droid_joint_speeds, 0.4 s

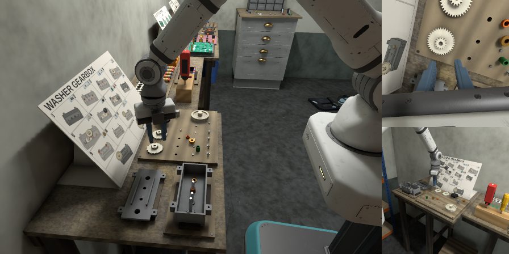R joints -2 44 97 0 39 -118, 627 20 71, 0 0 -100, -87 -50 0, 30. Torso joints 541. Base. Camera 429 581 517, 13 -81 -57, -99 -17 1

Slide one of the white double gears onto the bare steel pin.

[0.06, 0.19, -0.16, -0.02, -0.01, -0.18, 0.70, 0.000, 0.000, 0.000, 0.000]
